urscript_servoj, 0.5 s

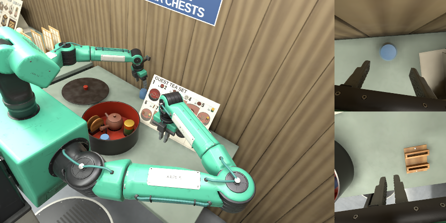R joints 109 63 -98 129 -78 91 -115, 439 -270 228, 0 1 -100, 0 -100 -1, 15. L joints 89 23 -93 62 85 -73 25, 800 159 133, 24 -7 -97, -25 -97 1, 80. Torso joints 624. Base. Camera -119 -559 929, 67 35 -66, 57 -81 15
servoj([1.8994, 1.1009, -1.7180, 2.2435, -1.3654, 1.5853, -2.0098]) # right
rq_move(221) # right
servoj([1.5590, 0.4070, -1.6260, 1.0852, 1.4864, -1.2798, 0.4423]) # left
rq_move(70) # left
set_torso([0.624])
set_base([0.000, 0.000, 0.0000])

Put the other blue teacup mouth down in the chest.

servoj([1.9005, 1.1019, -1.7170, 2.2441, -1.3638, 1.5858, -2.0099]) # right
servoj([1.5197, 0.3186, -1.6525, 0.8985, 1.4848, -1.2155, 0.4363]) # left
set_base([0.000, 0.000, -0.0004])
